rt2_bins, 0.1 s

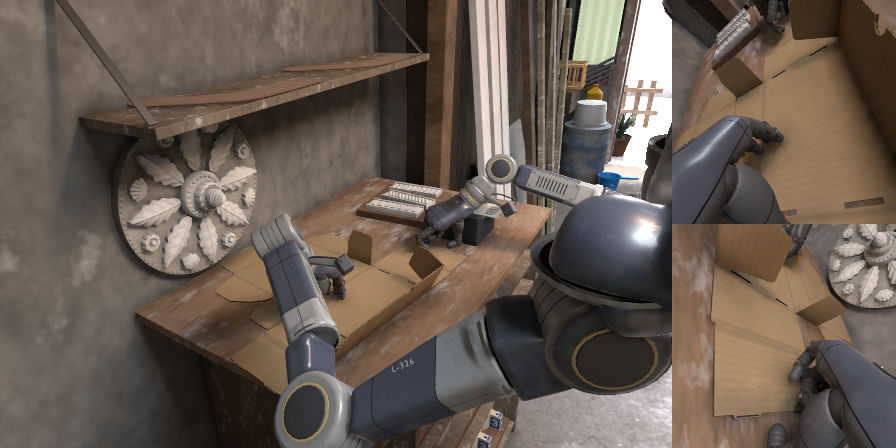R 532 -257 0, 24 -1 -97, 52 84 12, 30, tips 16 16 107, 16 78 107, 6 43 74, -10 40 66, -21 39 59. L 557 96 13, 2 -1 -100, -29 96 -1, 96, tips 14 14 122, 21 -105 124, 4 -117 123, -13 -107 122, -28 -104 102. Base. Camera -7 631 559, 63 -65 -42, -73 -68 -6

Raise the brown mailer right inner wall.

0 129 131 128 127 128 130 170 128 128 128 128 128 128 128 128 128 128 128 128 128 128 128 128 127 128 128 128 128 6 128 128 128 128 128 128 128 130 128 128 128 128 128 128 128 128 128 128
